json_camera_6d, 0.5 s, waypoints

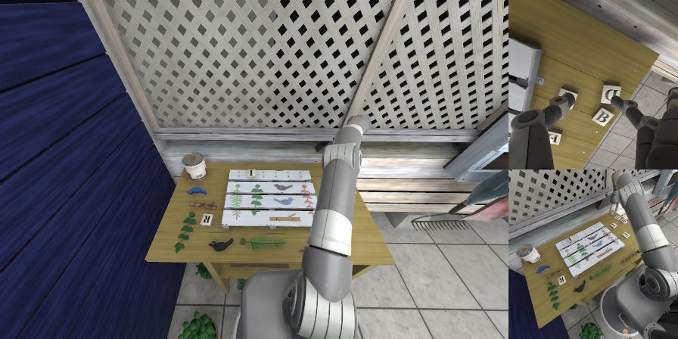R 496 -18 1000, 0 70 71, 94 -25 25, 64, tips 0 -45 176, 30 124 157, 0 42 178, -30 124 157. Base. Camera 810, 0 -70 -71
{"arm": {"position": [0.496, -0.018, 1.000], "rotation": [-0.353, -0.664, 0.659, 0.936, -0.252, 0.247], "gripper": 0.064, "thumb": [0.000, -0.045, 0.176], "index": [0.030, 0.124, 0.157], "middle": [0.000, 0.042, 0.178], "ring": [-0.030, 0.124, 0.157]}, "base": [0.000, 0.000, 0.000]}

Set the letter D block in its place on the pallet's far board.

{"arm": {"position": [0.494, -0.020, 1.000], "rotation": [-0.353, -0.665, 0.658, 0.936, -0.252, 0.247], "gripper": 0.065, "thumb": [0.000, -0.046, 0.176], "index": [0.030, 0.124, 0.157], "middle": [0.000, 0.042, 0.178], "ring": [-0.030, 0.125, 0.157]}, "base": [0.020, -0.001, -0.081]}
